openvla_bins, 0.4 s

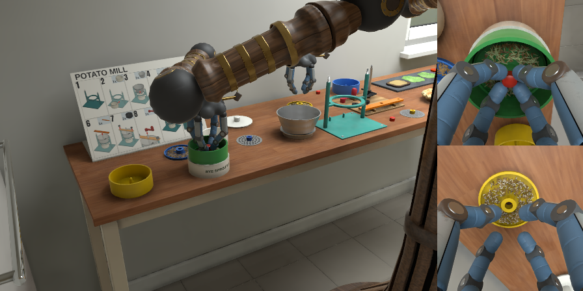R 357 -251 1815, 4 91 42, -73 31 -61, 39, tips 0 -29 179, 29 0 179, 0 29 179, -29 0 179. L -35 -4 1322, 4 90 42, 92 13 -38, 18, tips 0 18 179, 19 0 179, 0 -19 180, -18 0 180. Base. Camera 642, -4 -91 -42

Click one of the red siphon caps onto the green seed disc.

128 128 128 128 128 128 51 128 128 128 128 128 128 128 128 128 128 128 128 128 126 127 128 128 128 1 128 122 123 116 128 120 128 140 120 139 128 120 128 128 128
